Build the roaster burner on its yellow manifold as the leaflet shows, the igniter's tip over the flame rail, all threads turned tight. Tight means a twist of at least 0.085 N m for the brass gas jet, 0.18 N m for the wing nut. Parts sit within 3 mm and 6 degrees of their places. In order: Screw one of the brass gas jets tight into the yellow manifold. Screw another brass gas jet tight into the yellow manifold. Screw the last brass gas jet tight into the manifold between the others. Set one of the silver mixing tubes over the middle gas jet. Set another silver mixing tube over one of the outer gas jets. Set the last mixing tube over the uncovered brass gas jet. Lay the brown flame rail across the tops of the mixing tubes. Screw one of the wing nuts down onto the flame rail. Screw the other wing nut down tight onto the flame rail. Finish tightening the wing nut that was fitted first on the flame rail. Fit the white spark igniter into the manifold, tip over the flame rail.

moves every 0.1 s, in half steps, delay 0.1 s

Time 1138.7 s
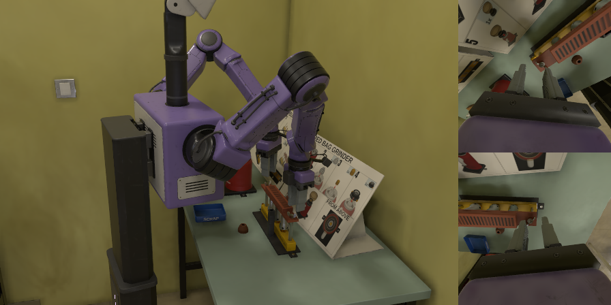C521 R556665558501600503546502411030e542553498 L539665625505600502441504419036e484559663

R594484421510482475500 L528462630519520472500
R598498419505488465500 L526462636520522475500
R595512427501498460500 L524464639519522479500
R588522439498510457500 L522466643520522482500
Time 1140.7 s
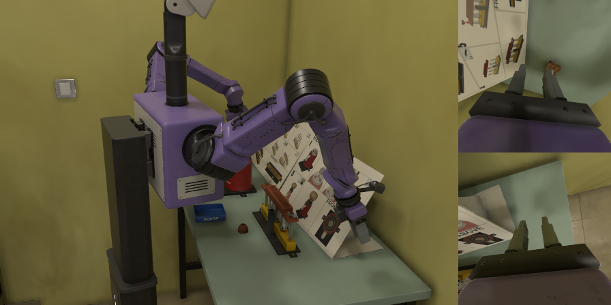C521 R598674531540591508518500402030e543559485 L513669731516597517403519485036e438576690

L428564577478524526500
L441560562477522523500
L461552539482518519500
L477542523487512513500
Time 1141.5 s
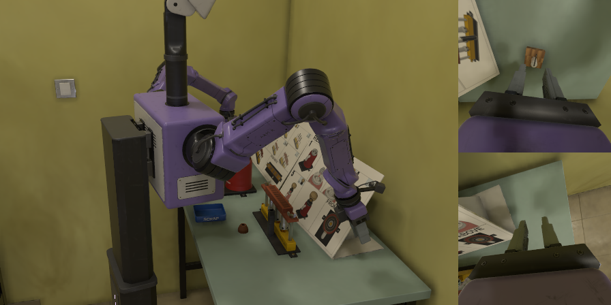C521 R598674531540591508518500402030e543559485 L501683744500600499400500499036e447588695

hold
hold
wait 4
L502518501500502500500
L504536501500504500500
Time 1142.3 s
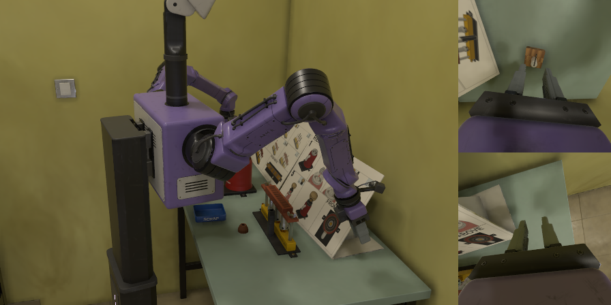C521 R598674531540591508518500402030e543559485 L501683744500600500400500499036e447588695

L503552499
L502554501
L500546500500502500500
L500532500
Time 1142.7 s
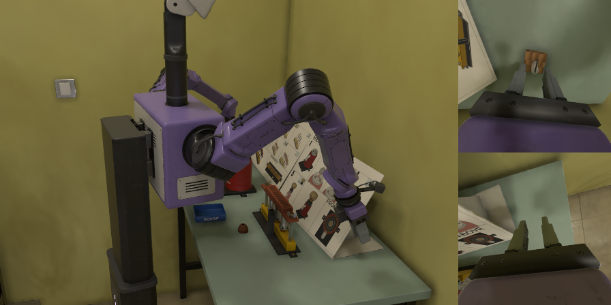C521 R598674531540591508518500402030e543559485 L502692744500600499400500501036e450593696

L500518500
hold
hold
hold
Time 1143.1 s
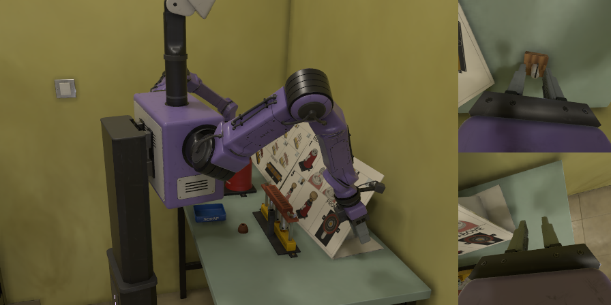C521 R598674531540591508518500402030e543559485 L502695744500600500400500501036e451594696

L500500500501500498464
hold
hold
hold
L498496499
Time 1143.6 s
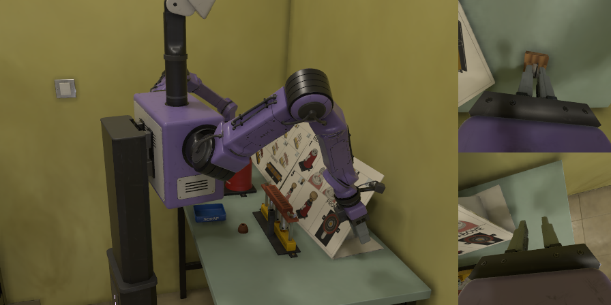C521 R598674531540591508518500402030e543559485 L502695744500600500400500501013e451594696

L498478499e499482497
L501454498500498500500e487470494
L514424490506492495500e470454491
L527404475514482490500e450440485
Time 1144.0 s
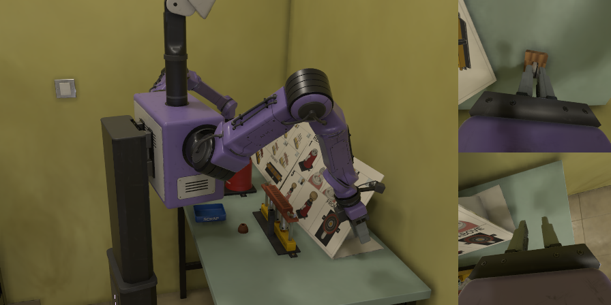C521 R598674531540591508518500402030e543559485 L502689744501600501400501500013e449590695

L546398454520476482500e446430480
L560400437522470479500
L569408423520470477500
L574416415517468475500
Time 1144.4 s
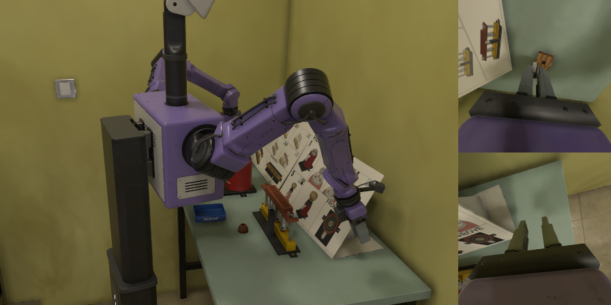C521 R598674531540591508518500402030e543559485 L511672735512598514402514485013e441578691

L578426410512468475500
L578430406511468473500
L576436402506468473500
L575440396504468473500e524446465
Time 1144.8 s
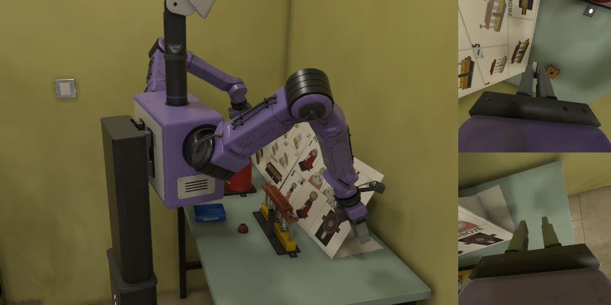C521 R598674531540591508518500402030e543559485 L523661721521595523408527471013e440570687

L574448391497466472500e527452468
L570454386492466473500e531458468
L565462380486464474500
L558470375481464475500
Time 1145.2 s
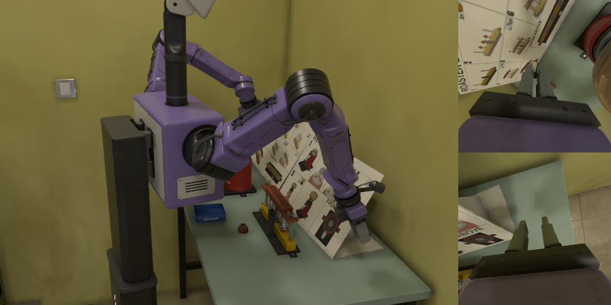C521 R598674531540591508518500402030e543559485 L536651700531591527423541451013e446560680

L547480370478464475500
L538488366475466476500
L526496363473466479500
L515504360471466483500
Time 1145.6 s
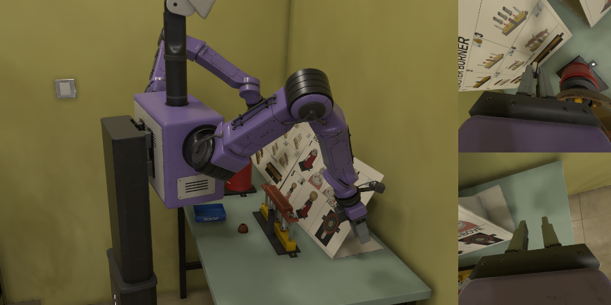C521 R598674531540591508518500402030e543559485 L543648678538589523441543431013e451556677

L502512359471466485500
L493516357470468487500e535484478
L486518357471468490500
L480520358471468493500
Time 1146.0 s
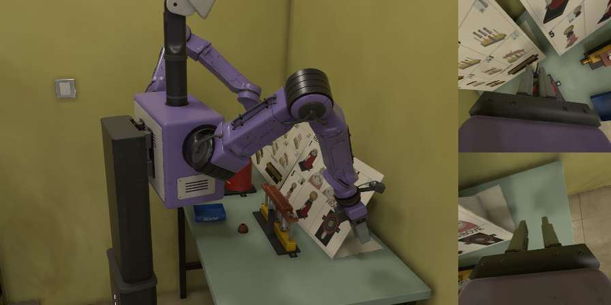C521 R598674531540591508518500402030e543559485 L543650654542590516459534415013e457553673

L479520360472468498500
L476520361473468501500
L479518360472468505500
L480516358474468509500
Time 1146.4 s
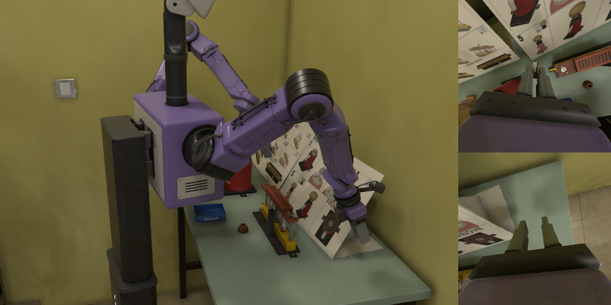C521 R598674531540591508518500402030e543559485 L539654630539591510477521405013e467552667

L486510357475468515500
L490506358478466519500e584506441
L495504361480464523500
L500506365482464526500
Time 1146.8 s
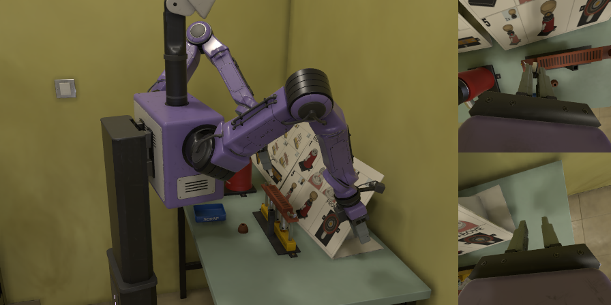C521 R598674531540591508518500402030e543559485 L536655606529596506495507400013e481552657

L502514373484466530500
L504524384485466533500
L504542406489470531500
L505556428491474528500
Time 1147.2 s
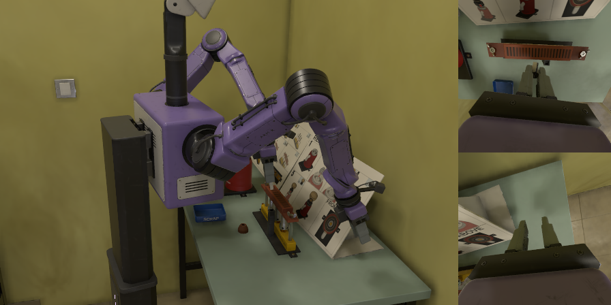C521 R598674531540591508518500402030e543559485 L537658588513599503512501401013e492557649

L503560456494482520500
L503554478495488514500
L502534494
L500516500499496502500
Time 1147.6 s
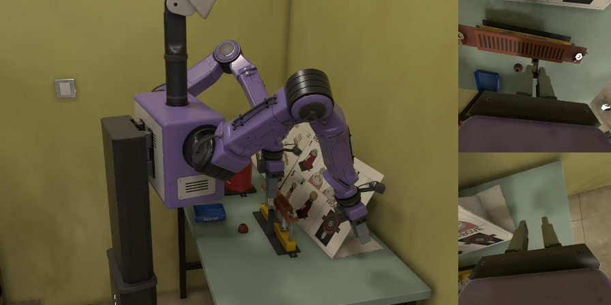C521 R598674531540591508518500402030e543559485 L537668580500600500523500403013e503567642

hold
hold
hold
hold
L500500500
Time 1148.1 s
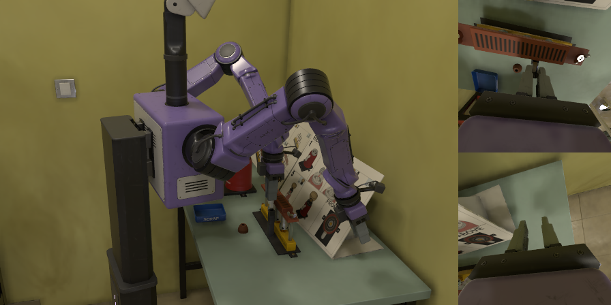C521 R598674531540591508518500402030e543559485 L537669581500600500524500403013e503567642

Le499496494
hold
hold
L500508500
L503516499
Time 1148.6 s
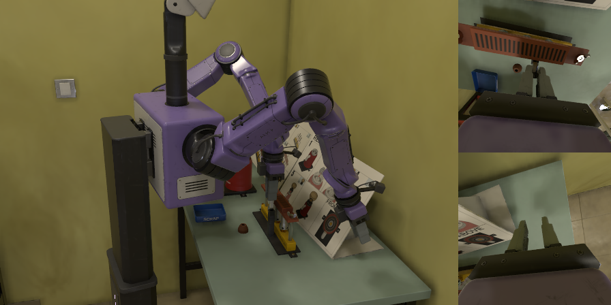C521 R598674531540591508518500402030e543559485 L537669580500600500524500403013e503566641

L503524499
L503524499
L500524500
L499520502
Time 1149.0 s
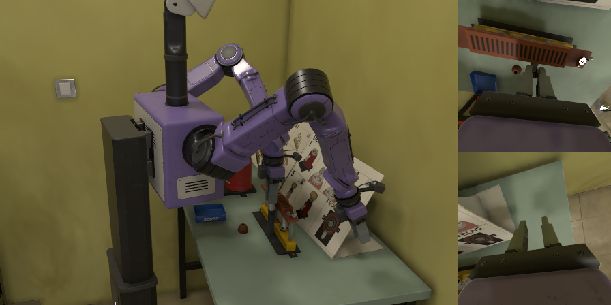C521 R598674531540591508518500402030e543559485 L537672580500600500523500403013e505568641

L499518502
L500512500
L500508500
hold
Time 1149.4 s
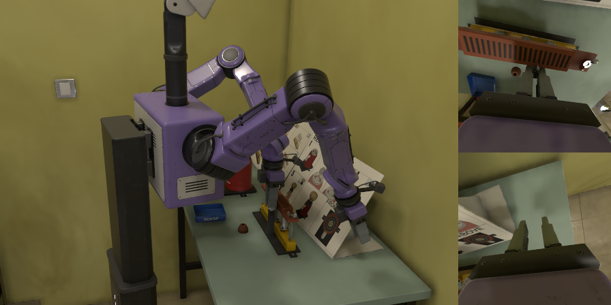C521 R598674531540591508518500402030e543559485 L537675581500600500524500403013e506570640

hold
L500502500500502500517
hold
hold
hold
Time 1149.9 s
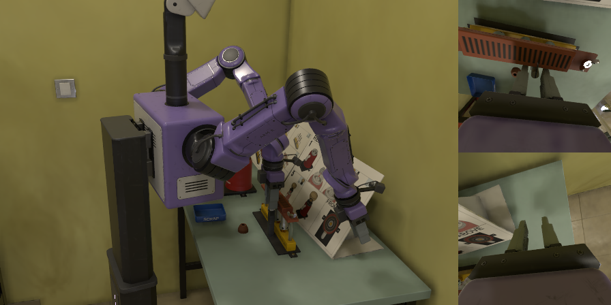C521 R598674531540591508518500402030e543559485 L537675581500600500523500403030e506570640

L498488499
L498466499
L500446500
L499440502
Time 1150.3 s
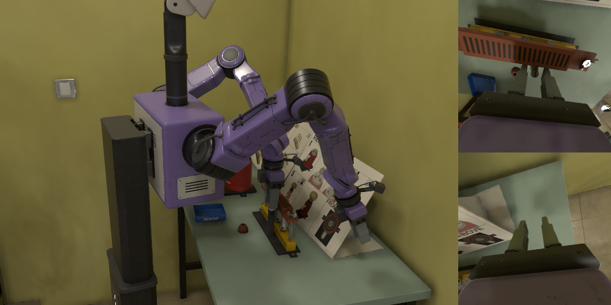C521 R598674531540591508518500402030e543559485 L537673580500600500523500403030e504568641

L502442501498498499500
L505444503496500492500
L513444506492500483500e463464523
L518444512490502472500
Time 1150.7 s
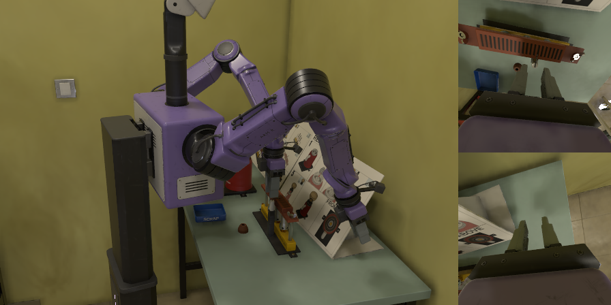C521 R598674531540591508518500402030e543559485 L538663581503600499523498403030e500563644

L528438519488500465500
L536428525487500462500
L544416532488500465500
L551408539491500470500
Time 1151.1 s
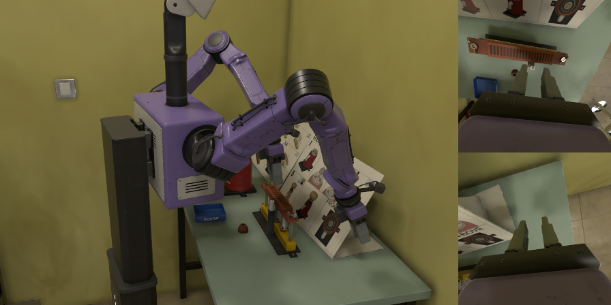C521 R598674531540591508518500402030e543559485 L542653583520598493522488403030e493558649

L551410542494498477500
L546420539498498484500
L538436533500498490500
L528452526502500494500
